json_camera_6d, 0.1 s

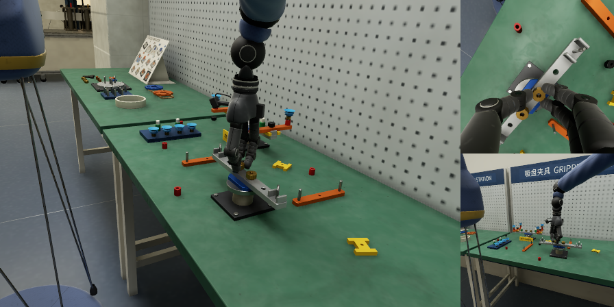R 23 21 847, -6 92 38, 42 -32 85, 13, tips 0 -18 176, 15 18 177, -15 16 177. Base. Camera 446, 6 -92 -38
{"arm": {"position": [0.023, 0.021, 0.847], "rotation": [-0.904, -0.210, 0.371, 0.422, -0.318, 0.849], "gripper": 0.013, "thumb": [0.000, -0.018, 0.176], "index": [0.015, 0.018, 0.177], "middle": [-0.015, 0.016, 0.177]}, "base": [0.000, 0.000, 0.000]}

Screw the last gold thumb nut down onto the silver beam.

{"arm": {"position": [0.022, 0.020, 0.848], "rotation": [-0.664, -0.318, 0.677, 0.746, -0.214, 0.631], "gripper": 0.000, "thumb": [0.000, 0.000, 0.168], "index": [0.015, 0.005, 0.172], "middle": [-0.015, 0.003, 0.172]}, "base": [0.000, 0.000, 0.000]}
